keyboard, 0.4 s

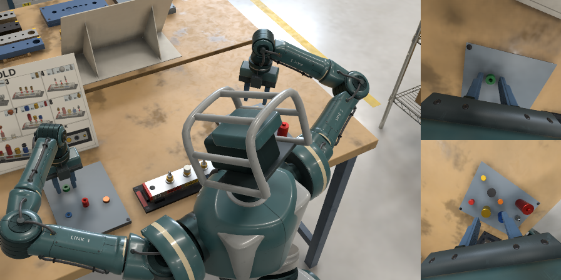R 174 992 1153, 0 100 0, 96 0 -28, 48. L -381 1111 884, 0 100 0, 88 0 48, 34. Base. Camera 1138, 2 72 70, 100 -3 0

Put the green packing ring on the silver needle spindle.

L> x34
